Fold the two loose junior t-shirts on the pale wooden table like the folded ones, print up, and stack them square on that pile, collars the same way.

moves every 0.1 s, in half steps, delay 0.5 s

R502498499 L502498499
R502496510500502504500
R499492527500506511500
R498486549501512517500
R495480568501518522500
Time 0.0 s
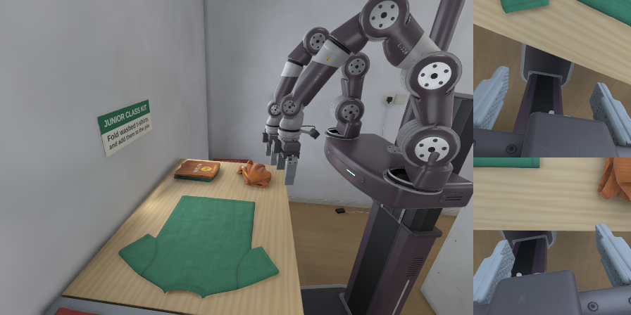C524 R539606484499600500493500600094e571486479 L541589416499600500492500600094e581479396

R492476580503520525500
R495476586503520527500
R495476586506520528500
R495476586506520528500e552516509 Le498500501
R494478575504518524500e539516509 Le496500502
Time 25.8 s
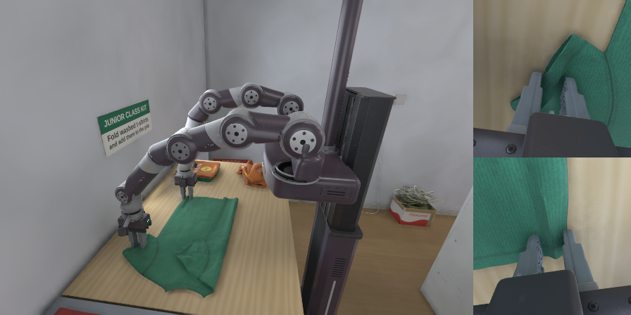C524 R441660485500600500401500513026e475542484 L413660409499600500599501488024e466558400

R511504500500500500492 L513504499502500499492
L508506499502500499495
L506506499499500498500
R506504499499500498495 L506504499
hold
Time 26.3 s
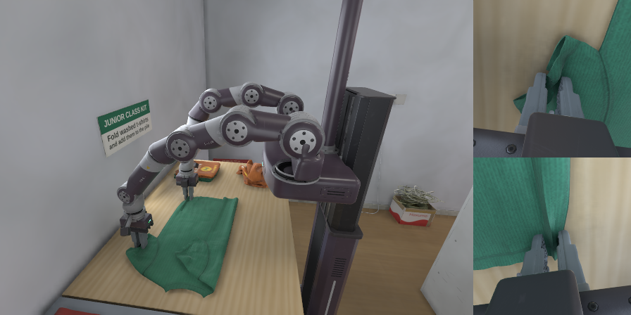C524 R443660485500600500401500513007e476541484 L415660409499600500599501488006e466556400

R504504500
R504504500500500500500
L506506499
hold
hold
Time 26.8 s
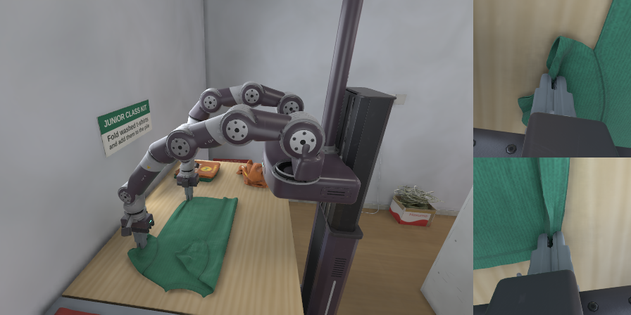C524 R444660485500600500401500513004e476541484 L415660409499600500599501488003e466555400

hold
R504500500501500502500 L506494499501500502500
R504494500500500504500 L508480499502500504500
R506488499500500509500 L508462499501500506500
R509480500500500511500 L513448499501500508500
R511478500501500513500 L522444499502500510500
R511480500499500513500 L527446497503500512500
R510482498499500513500 L531452497502500510500
R513482499500500511500 L535458495502500510500
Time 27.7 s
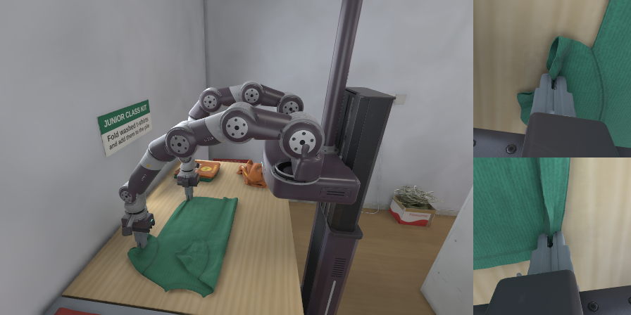C524 R444660485498600500401498512004e476540484 L416658409498600501599502488003e466552400

R515484500500500511500 L540462495500500511500
R517486499501500513500 L543464494500500511500
R519488498499500513500 L548468494502500510500
R519488498499500512500 L550474495502500510500
R518492496500500511500 L550478495502500510500
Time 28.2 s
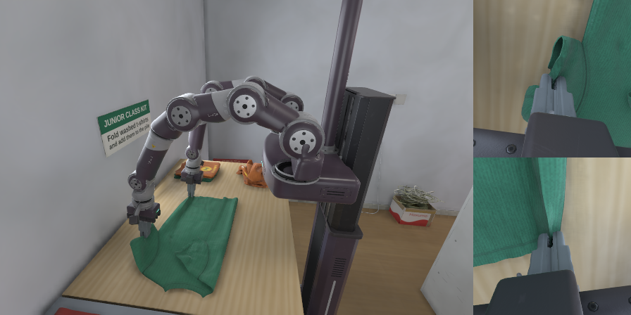C524 R446655485487599500402487512004e478533484 L421645408488599503599512488003e469532400

R518494496501500513500 L550482495502500510500
R519494498501500513500 L551488492501500508500
R522494499499500512500 L553492491502500510500
R519496498499500512500 L556498492502500510500
R519500498500500511500 L554502493502500510500
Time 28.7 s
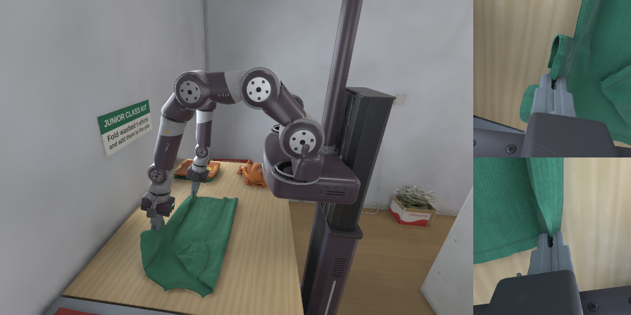C524 R450652484476597500404477512004e480528484 L433636407478597504597522488003e476518399

R517502499500500511500 L545506493501498508500
R514500498500500509500 L538508496503500507500
R513500499500500509500 L535508500503500507500
R514502498500500509500 L539510498501500508500
R517504499500500511500 L544516496500500511500
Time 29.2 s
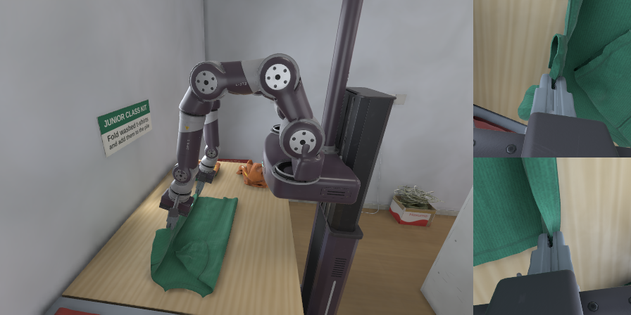C524 R455650484466594500407466512004e481528484 L446634405469595506594531488003e485513398

R519508498501500513500 L548524494500500511500
R516508497499500513500 L545530493503500512500
R514510498499500513500 L540534495503500512500
R513512499500500515500 L535538495501500513500
R509514500500500515500 L527542497501500513500
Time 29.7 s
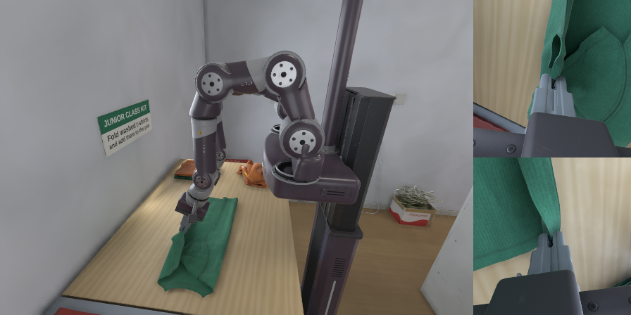C524 R458651483458591500410459512004e482530483 L457636404462592507592539490003e489515397

R509514500500502515500 L523546496502500514500
R506512499501502513500 L515540500503500512500
R505510498500500509500 L511530500501500508500
Re510512502 L506516499500500504500
R503500501501500502500 Le550500489
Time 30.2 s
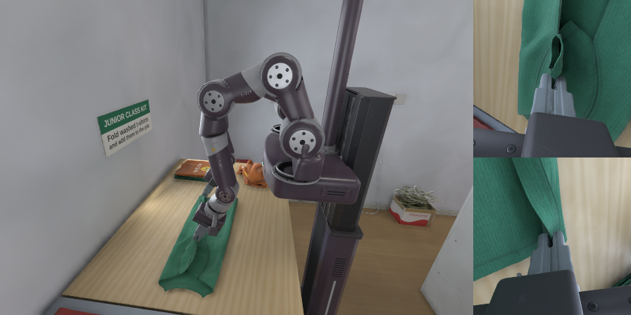C524 R462654483448585500415448512004e482537483 L468645402453588509587548490003e489526398

Le553492487
L502498499
Le541492488
Le541494488
Le524496496
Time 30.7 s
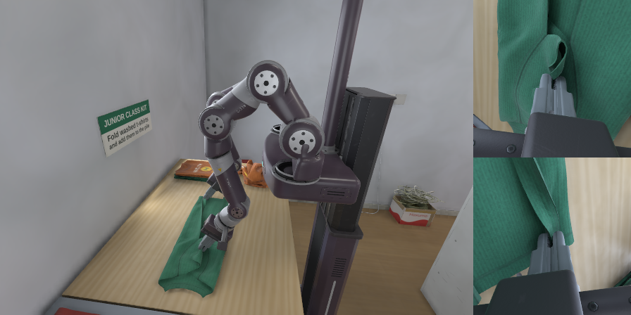C524 R463657483440580501421440512004e484544482 L471655402445583510583556491003e489540399

hold
hold
hold
hold
hold
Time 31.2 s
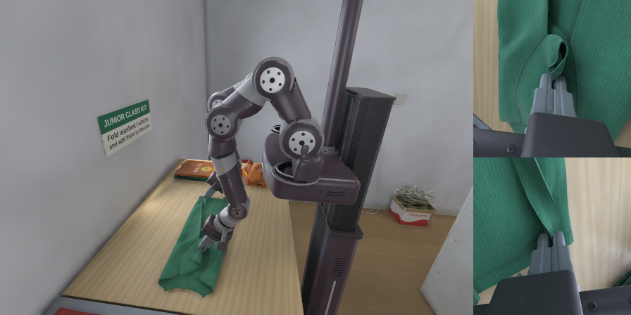C524 R463657483440580501421440512004e484544482 L471655402445583510583556491003e494539397

hold
hold
hold
hold
hold
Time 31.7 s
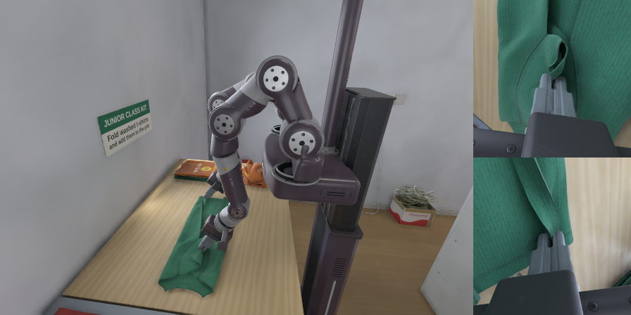C524 R463657483440580501421440512004e484544482 L471655402445583510583556491003e495538397

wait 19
L496498500501500502500
R502498499500500500510 L489498500501500502510
R504496498499500494500 L492496501499500498500e488494499
R510496498499500487516 L500494500499500494521
R521496497500500480500 L516494497497500488500
R533500496499500474506 L528496494497500484506
R533498496499500474500 L534496493496500482500
R533500496500500476500 L536498493496500482500
R531500497499500478500 L536498493496500482500
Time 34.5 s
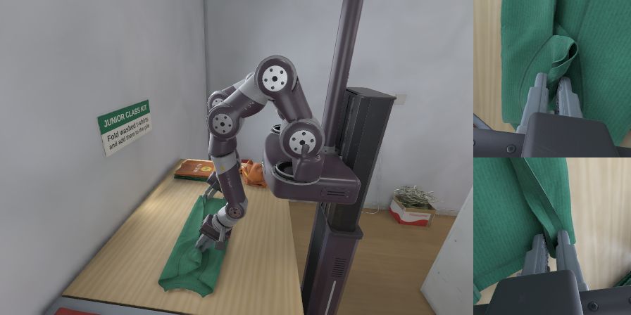C524 R464657483442582501419443512027e484543482 L469654402446584510583555491027e494538397

R531500497499500483500 L534498493497500484500
R530498498500500485500 L534498493498500486500
R530498498501498482500 L534498493498500486500
R529496496500498480500 L533494491497500484500
R527492497500500480500 L529490491496500482500
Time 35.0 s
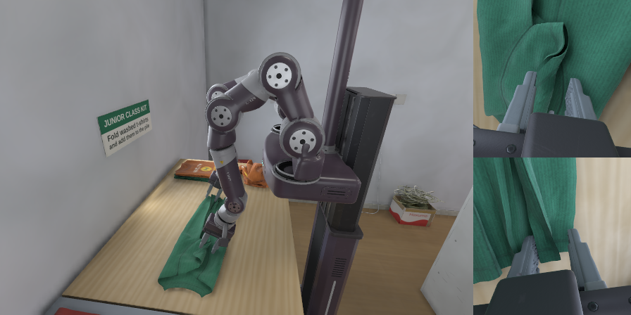C524 R471657481461592501409462512035e483536481 L477654400459591507590541489035e493533397

R521482497499500483500 L524482494497500484500
R514474498500500489500 L514476496500500489500
R511470500501500493500 L507472497499500494500
R509470500499500494500 L505472498499500494500
R506468499500500496500 L506472499
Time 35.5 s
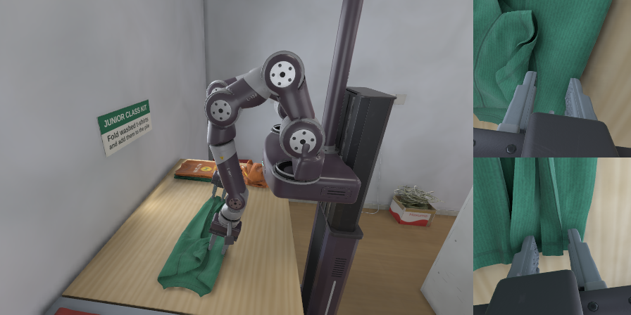C524 R479657481477597500403477512036e483533480 L485653398473596505595528488035e493530397

R504468500500500496500 L504472500498500496500
R504470498500500496500 L504470498498500496500
R504472500500500496500 L504472498500500496500
R503476501 L502478499500500496500
R502480499499500498500 L500484500
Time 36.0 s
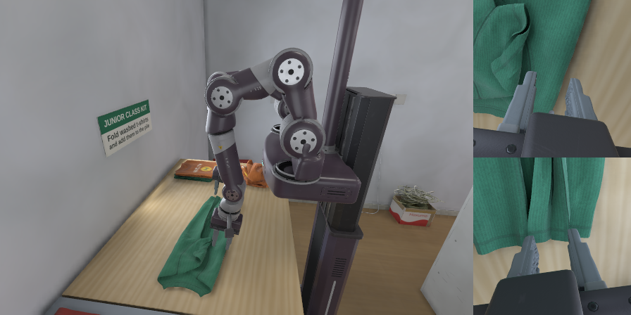C524 R482650480486599500402486512036e484525480 L488646397481598504597519488035e494522395

hold
L503496501
hold
hold
R498498501501500497497e502500499 L488500499499500498497e475500503
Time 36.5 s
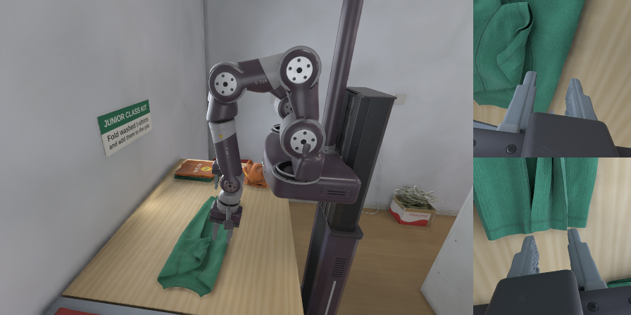C524 R483642480489599500401489512036e487517480 L489640397485599503598515488035e496514395

R492498501500500496490e498500501 L475500498498500495490e477502502
R483502501499500494500 L459504497499500492500e479502496
R480504500500500491493 L448504497500500489493e475504494
R478506501500500491500 L444504497499500487500e465508496
R480506500500500491491 L446506496498500486491
R485508500500500491500 L456508496499500487500
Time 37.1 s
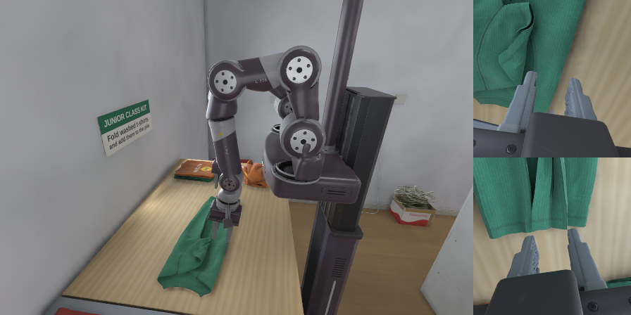C524 R483642480490600500401490512032e487515480 L488639397485599503598515488032e494513395

R487508501500500491500 L466510498498500490500
R489508500499500494500 L469508499498500490500
R492508501499500494491 L470506501499500492491
R494510501500500496500 L476508500499500494500
R496508500500502496500 L486510498500500496500
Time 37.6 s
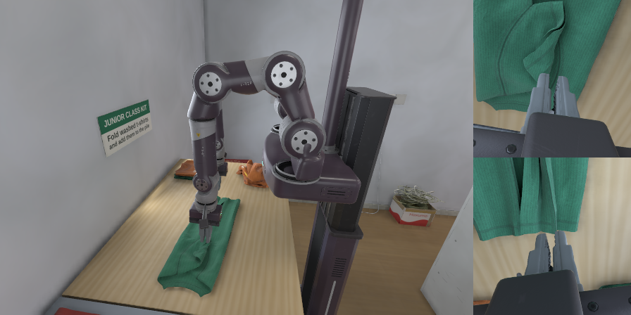C524 R477643480498600500401498512009e485517481 L474640396496600501599504488009e485514394

R498508501 L491510495500500496500
R496508502501500497500 L490510498500500496500
R496510502500500496500 L487508501500500496500
R496512500500500496500 L487510501500500496500
R494524501 L485528500498500496500
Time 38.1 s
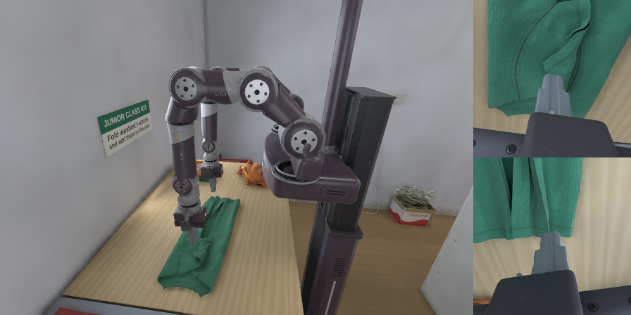C524 R474646480505600500401505512000e483520481 L466643396506600499599494488000e473517395

R494540501 L484546498
R496542502 L489544500
R498532501 L494534501
R503516501 L498518501
R503504501 L502504499
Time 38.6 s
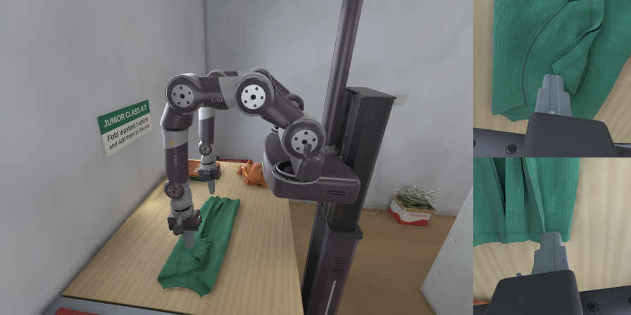C524 R472649481509600500401509513000e481524481 L463646395511599499599489488000e470522394

hold
hold
hold
hold
R502500499 L503500501
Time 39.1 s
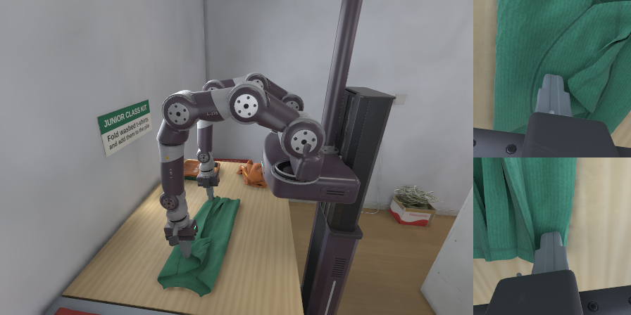C524 R471658481509600500401509513000e479532481 L459656395512599499599488488000e468532394

L503502501
R502502499
L502502499
R503502501
R498500501 L508500499
R494500501500500500510 L513500499500500500512
R492500501 L515500500
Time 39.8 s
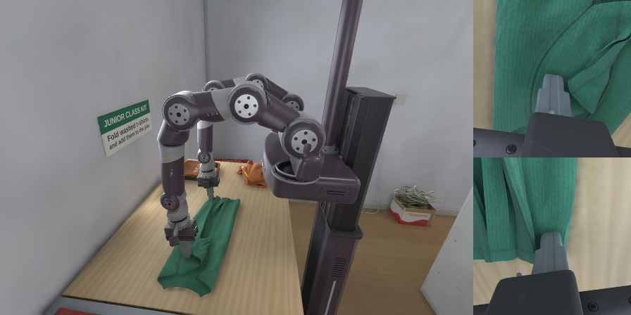C524 R471658481509600500401509513000e479533481 L460657395511599499599489488000e468532394

R490500502500500500516 L515500500501500502513
R490500502 L517498499
R492498501500500500509 L516498497500500500512
R492498501 L516498497
R490500502500500500509 L514500498500500500512
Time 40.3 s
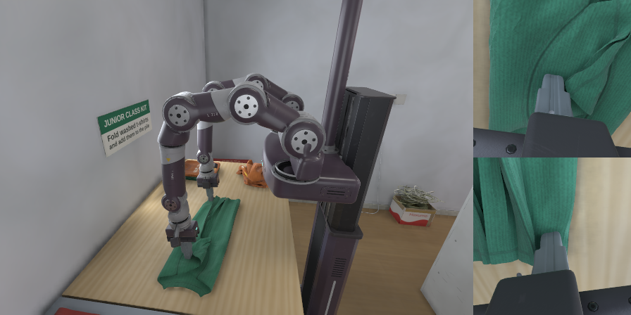C524 R470659481509600500401509513002e479534481 L461657395511599499599488488011e468532394

R492502501 L515500500
R492502501500500500509 L515500500500500500512
R492500501 L517502499
R492500501500500500509 L516502497500500500513
R490502502 L516502497
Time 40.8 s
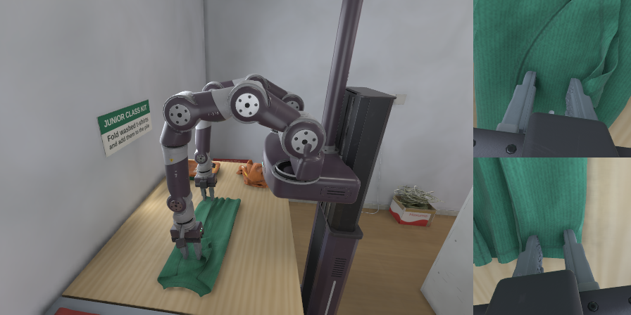C524 R467659481509600500401509513027e479534481 L465657394511599499599489488036e468532394

R492502501500500500509 L517502499499500498512
R496502500
R498502501 L504500500
hold
L504502500
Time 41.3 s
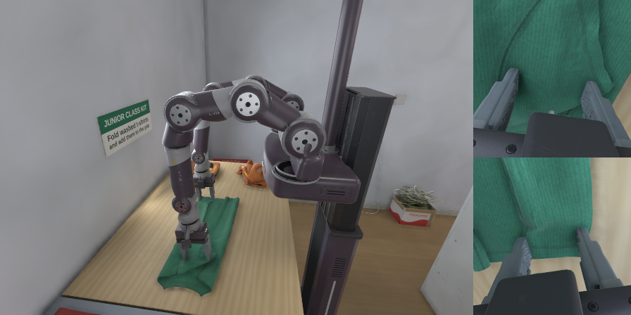C524 R465659482509600500401509513053e478535482 L468658394510599499599489488073e469532394

hold
hold
R502482499 L502484499
R503462497499500503500 L501466497500500500497
R506444493499504503500 L497450497501496502500
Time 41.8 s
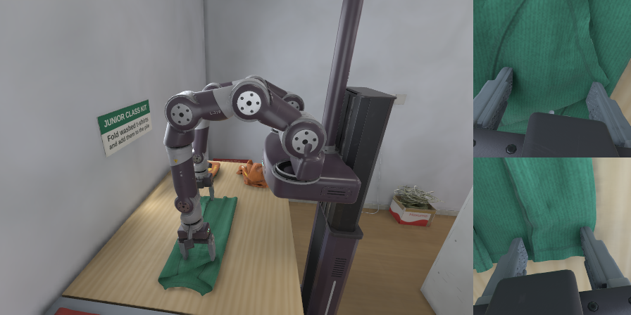C524 R463659482509600500401509513062e478535482 L470658394511599499599489488085e469532394

R509436485501510502497 L493442494500490500493
R514446474502520504500 L488452492498480501500
R522462462502530504500 L483466488498470501494
R526470446501534502500 L477474484498466501500
R530474436501532502496 L475478483496466502495
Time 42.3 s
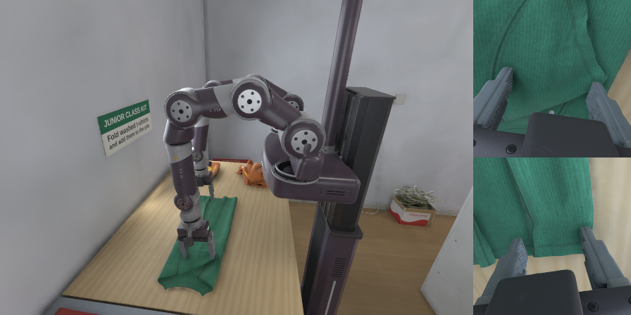C524 R463655482508600500401508513062e479532482 L470655394510599499599489488084e470529394

R534478425502532504500 L472480482496468502500
R537482422502532504500 L473484479496470502495
R536484418501532502500 L473486479496470502500
R533486417501530502497 L474488481497470503495
R530490416499530503500 L477490482499470503500
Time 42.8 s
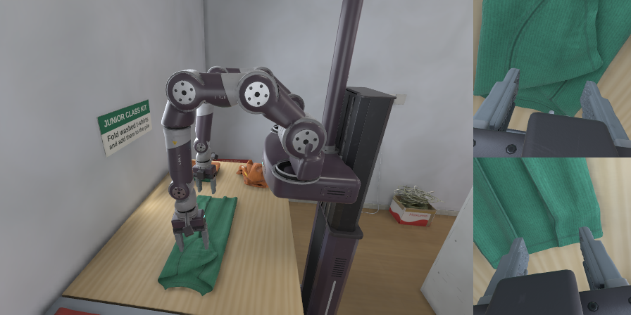C524 R468643473505600500406505533059e483519475 L466643391509600500599491508071e472518390

R528492415499530503500 L477492482496470502494
R520494414501530502500 L479494483496470502500
R518496413502532504496 L480496485496468502500
R512496414500534504500 L483498486496466502500
R508498415498534505500 L486498489496468502497
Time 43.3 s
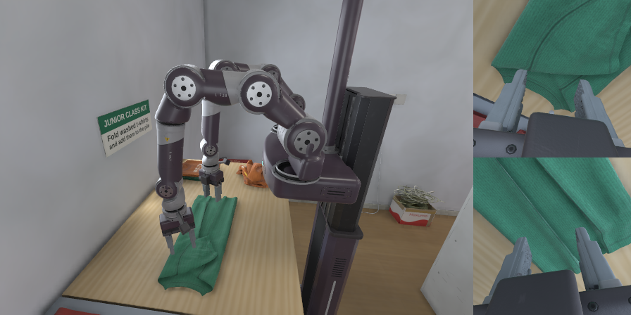C524 R476638452502600500419502559052e490513457 L458639386508600500593493537056e472515386

R506502416496534506500 L489498490498468501500
R505504414496532506497 L491500491498466501500
R505504414497532503500 L490502492498466501500
R505506414498534505500 L490502492498466501497
R503506413496534506500 L491504491497468499500
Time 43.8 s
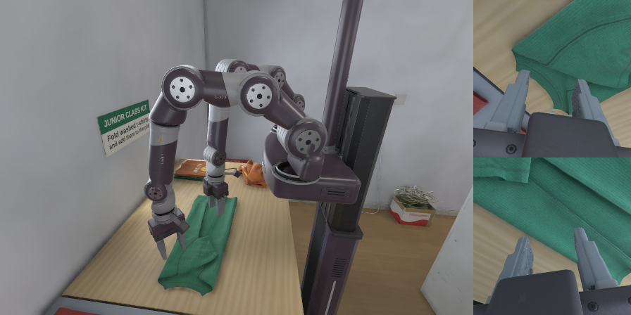C524 R482637429499600501440499580048e498513440 L452638381507600499578495563050e472516383

R501508414496534506497 L491504491496468500500
R498510413498532505500 L492506493496466502500
R497512411498532505500 L493508494498466501497
R497514411496532506500 L495510494498468501500
R495514417496530506500 L498510495498470501500
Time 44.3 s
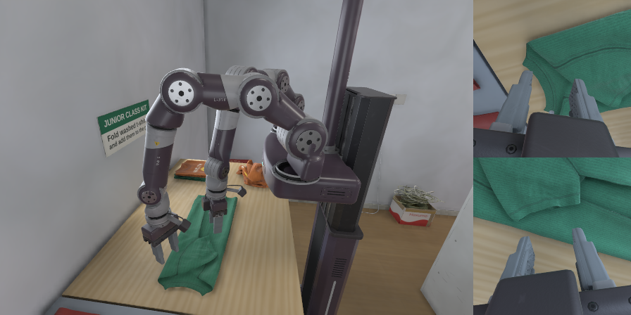C524 R483638405495600500467498595045e506518428 L449639378506600500554497584044e471518380

R494512433498526505500 L500510496498476501500
R496510451497518503497 L502506499498482501500
R497506475497508503497 L503502501
hold
R501498502498500501500
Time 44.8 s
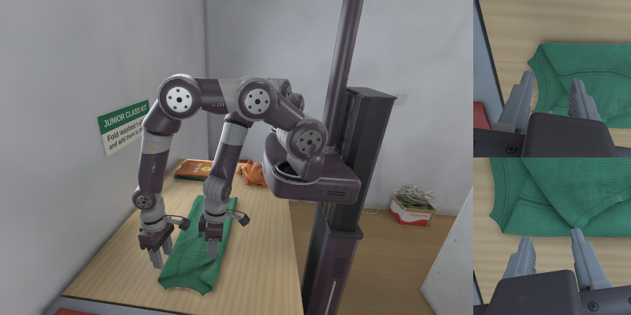C524 R482641381490600501498499600042e512530417 L446641375507600500526499596041e470521379

hold
hold
hold
hold
hold
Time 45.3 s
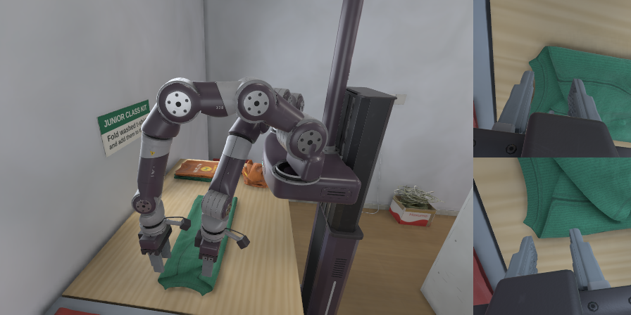C524 R481643370488599502512500599039e514540414 L446643374506600500513500599041e470522378

L502498504
hold
L502498504
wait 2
R503506501 L501508502
R503518501499500498500 L500518504500498500497
R504530500500500496500 L499530507499498503500
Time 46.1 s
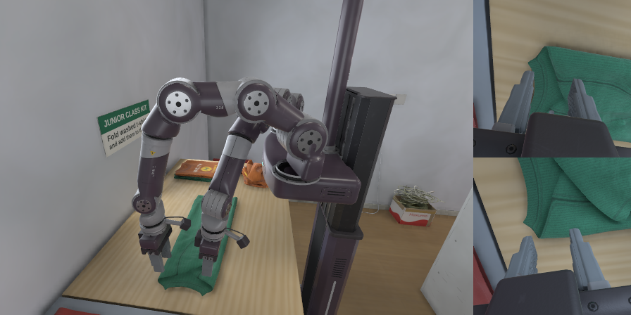C524 R481643370488599501512500599039e514540414 L446643375506600500513500599041e470522378

R504538500499500494497 L497538508
R506544499499500494500 L497542508500500504500
R506542499498500496500 L499540507
R506534499498500496500 L501532506
R504522500 L501522506501500502497
R503510501 L500510504499500503497
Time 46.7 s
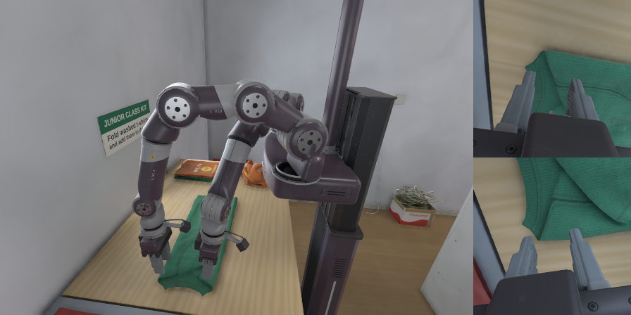C524 R481647370489599501512500599039e514544414 L446647375506600499512500599038e468526379

hold
hold
hold
hold
hold
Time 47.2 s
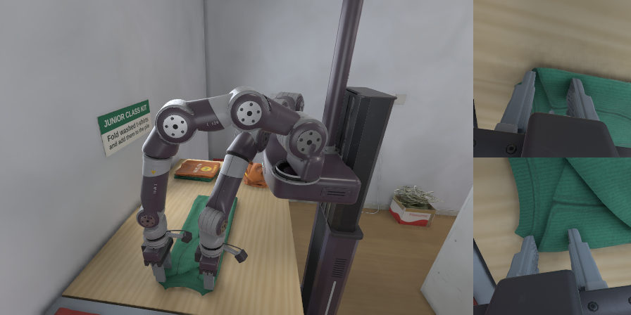C524 R482657369494600501512499599036e513555414 L445657377504600500512500599035e467535380

R503500501
R503502501 L503500501
R502504504 L503502501
R502504504 L503504501
R501504502 L501504502
R503504501 L501504502
R503504503 L503504501
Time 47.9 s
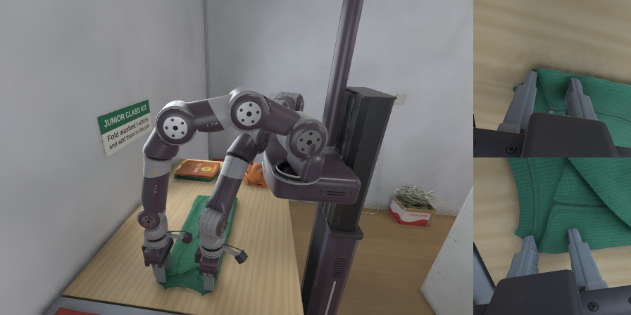C524 R482658369494600501512500599036e513556414 L445658377503600499512500599035e467536380

R503504503
R502504504 L503502501
R502504505 L502504504
R503504507499502498495 L503504507500500500496
R502504510 L503502507
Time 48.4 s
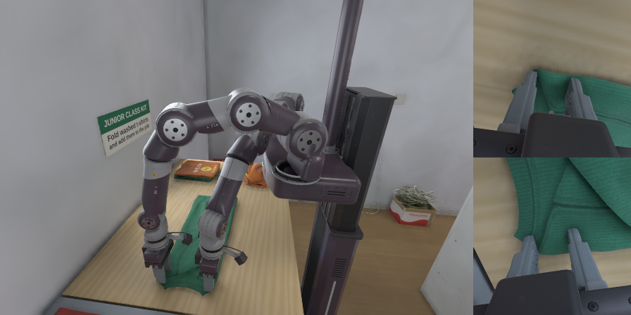C524 R482659369494600501512500599036e513557415 L445659377503600499512500599035e467537380

R503504512500500500492 L503502507500500500495
R503504512 L503502507
R502504510500500500495 L503502507500500500495
R503504512 L504504509
R503504512500500500494 L504504509499500498495
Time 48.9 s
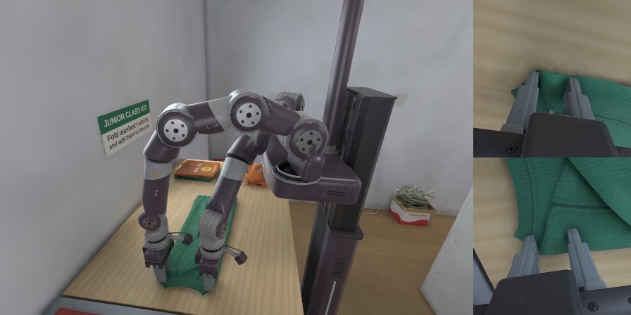C524 R482659370494600501513500599031e513557415 L445659378503600500512500599031e466537380

R504504514 L505502511
R503504512501500502492 L506502508500500500492
R501504508503500501492 L504504505500500500492
R502504504502500499495 L503504501500500500495
hold
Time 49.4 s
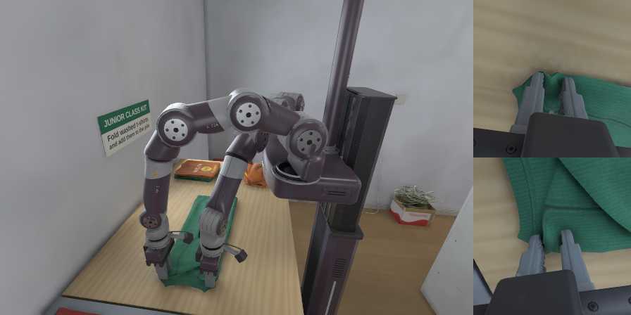C524 R483659371494600500513500599016e513555415 L445659379503600500512500599016e466537381

R502504504
hold
hold
hold
hold
